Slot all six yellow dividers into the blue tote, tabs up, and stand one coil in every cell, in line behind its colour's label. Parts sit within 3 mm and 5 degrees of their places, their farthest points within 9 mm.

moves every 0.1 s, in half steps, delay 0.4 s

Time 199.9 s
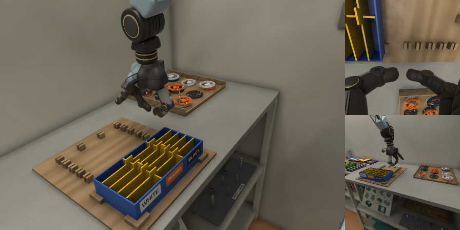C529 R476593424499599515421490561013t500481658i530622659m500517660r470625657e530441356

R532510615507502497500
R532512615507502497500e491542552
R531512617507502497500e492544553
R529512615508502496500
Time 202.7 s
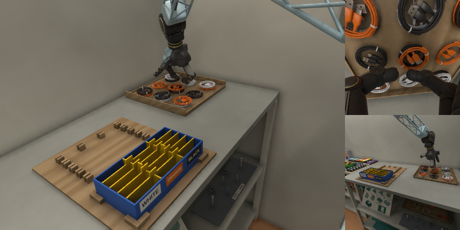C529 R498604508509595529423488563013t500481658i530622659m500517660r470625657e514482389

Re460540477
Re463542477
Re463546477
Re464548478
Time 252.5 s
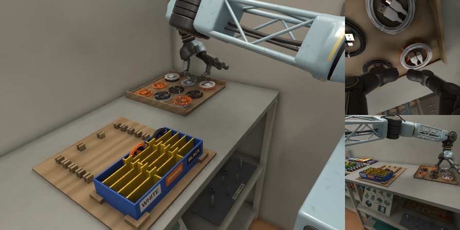C529 R522607515526594480591483538013t500481658i530624657m500517660r470625657e509523416

hold
Rm500500501
hold
hold
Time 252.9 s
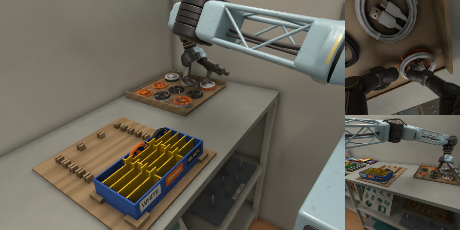C529 R522613516526594479591483538013t500481658i530624657m500517660r470625657e510526417

Rt500503500m500498501
Rt500505500m500496501
hold
Rt500501500m500496501
Rt500499500m500496501
Rt500501499i500499501m500498499r500499501
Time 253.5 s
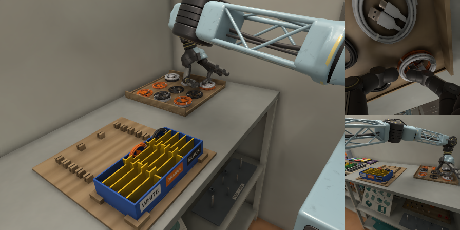C529 R522614516526594480591483538011t500482658i530624657m500516659r470625657e510526417

Rt500505497i500494505m500494497r500494505
Rt500508495i500493506m500491494r500493506
R500500500i500492506r500493506
R501490498t500508496i500492506m500490495r500492506
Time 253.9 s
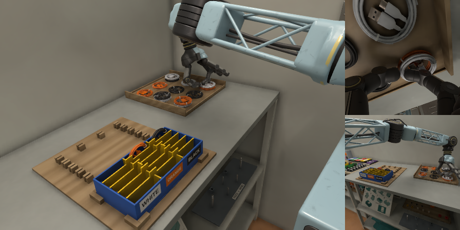C529 R522614516526594480591483538005t500483658i530624657m500512660r470625657e510526417

R499480494501498503500i500492506r500492506
R499470487502490511500i500492505r500492506
R498468479502480518500t500506497i500492505m500491495r500492505
R499468473503474524500t500505497i500492505r500492505
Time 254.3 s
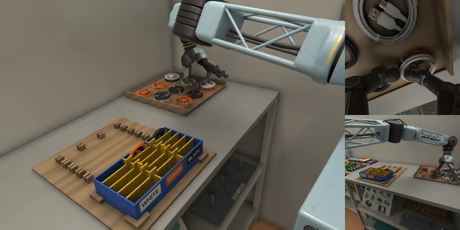C529 R522613516526594479591483538005t500484658i530615664m500513660r470617664e509526417

R498470467503470527500t500506497i500492505r500494504e477428460
R499470463503470527500t500507496i500492505m500489494r500493504
R498474454503470527500i500494503r500495503
R496476446503470527500t500508496m500488494r500498501
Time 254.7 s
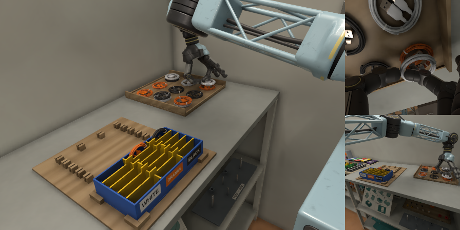C529 R522608513517597483587493549005t500485658i530606671m500513660r470607671e506515411

R496476436503470527500r500498501
R495478431503470527500i500497501e505414457
R494480425502470528500e510420461
R494482421502470528500e516422463
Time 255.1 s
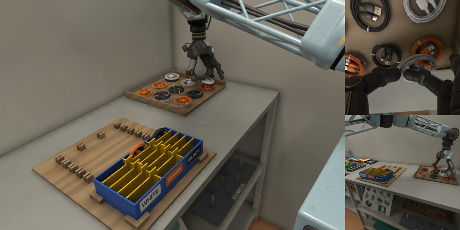C529 R521603504501599488575507566005t500485658i530598675m500513660r470601674e503499403

R493484415502468528500e522422464
R492486409503468527500e526424467
R490488405502470528500e529430469
R490490405501470527500
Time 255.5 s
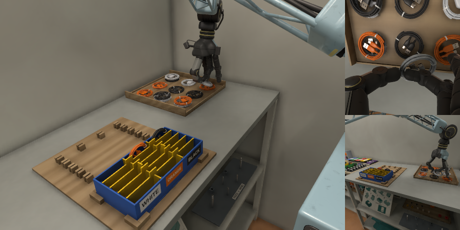C529 R519599489484598489556518581005t500485659i530595676m500513660r470600675e505482394

R491492404501470527500
R491494404502468528500
R490496403502468528500e534454487
R490498403502470528500e530464489
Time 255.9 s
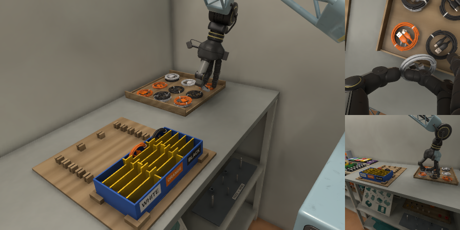C529 R517596470467594487533524591005t500485659i530595676m500513660r470600675e511467387

R489502404501470527500e528472495
R489502404501468527500e529478501
R490504410502468528500e524484507
R488506412502468528500e520494514
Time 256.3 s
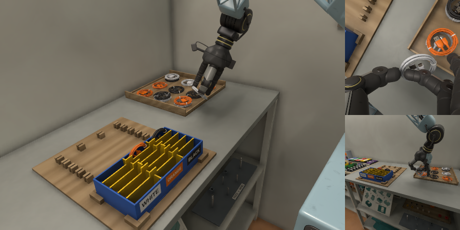C529 R514595450453586481507526596005t500485659i530595676m500513660r470600675e518456384

R489510417502468528500e516502519
R489510422501470527500e513510524
R488514426501470527500e508516527
R489514432502468528500e503522531
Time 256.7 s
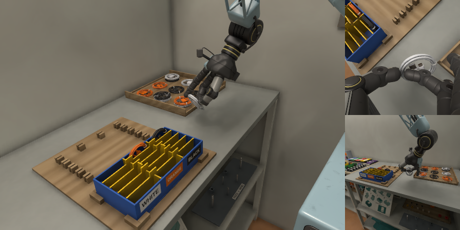C529 R512596431442577471482522596005t500485659i530595676m500513660r470600675e523452384

R489518439502468528500
R490520447502468528500
R491522457502470528500
R492524463502470528500
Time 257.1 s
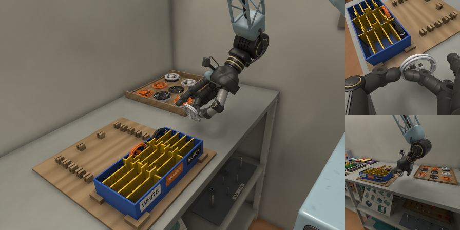C529 R509598415436565460458514590005t500485659i530595676m500513660r470600675e525454388

R491526467502470526500
R492528473500474522500
R494526481501482516500e486542527
R500522490
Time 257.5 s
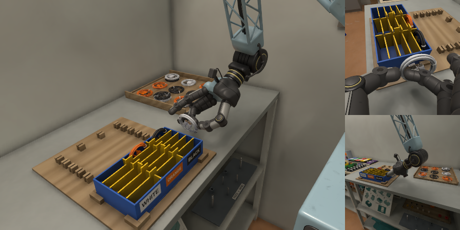C529 R507602405434553447438501579005t500485659i530595676m500513660r470600675e525461396

R499516497t500506496i500499500m500489493r500499500
Rm500490494
Rt500503498m500494496r500498501
Ri500501500r500498501
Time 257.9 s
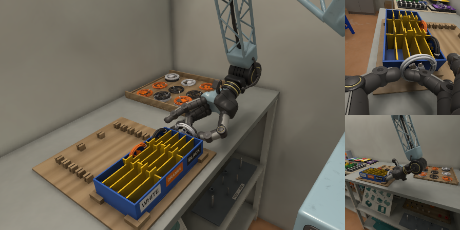C529 R506607400436547439428493569005t500485659i530595676m500513660r470600675e522469402

Ri500502499
Ri500503499r500500499
hold
R500502500
R500504500
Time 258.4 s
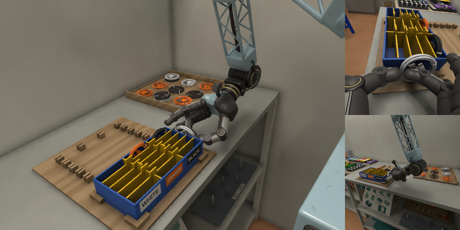C529 R506608400436547439429493570005t500485659i530595676m500513660r470597676e522470402

R500506500
R500506500
R500508500m500495497
Rt500501499m500498499
Rt500499500m500501500
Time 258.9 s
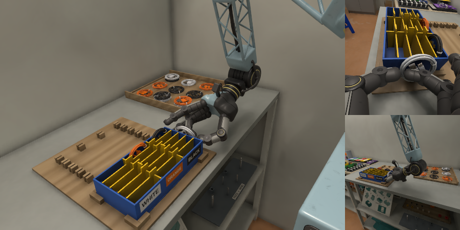C529 R506608400436547439429493570005t500485659i530597675m500513660r470598674e522471403

hold
Rt500499500m500502500
Rt500498500i500503498m500502500r500503498
Rt500498500m500502500
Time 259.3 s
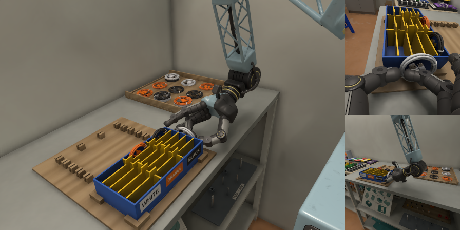C529 R506609400436547439429493570005t500484659i530597675m500513660r470598674e522472403

Ri500514492r500513493
Ri500519488r500514492
R501500498t500498499i500519488m500502500r500518488
R504500498i500514490r500515490
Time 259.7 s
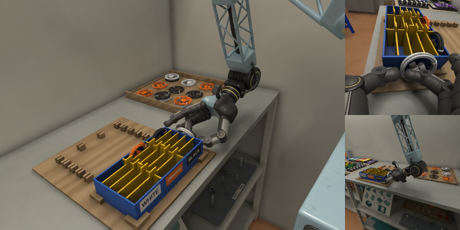C529 R506609400436547439429493570008t500483659i530598674m500514660r470599674e522472403

R509500504i500508494r500511492
R512498514502498501500i500504496
R512494518506492502500r500502498
R509492516510486502500i500501499
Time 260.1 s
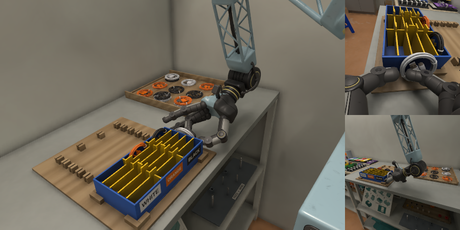C529 R506609400436547439429493570011t500481658i530618662m500516660r470615664e522472403

R503486509517480504500i500505496r500501499
R500484510521474505500i500505496r500501499e491476472
R498480506524472507500i500503497e488472465
R495480507525470505500
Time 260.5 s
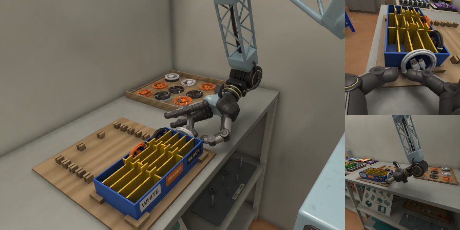C529 R508609403437548438426491567013t500481658i530621661m500517660r470623658e523471404

R494480505525470505500
R492480504525470505500i500503497
R492480502525470505500
R492480502525470505500
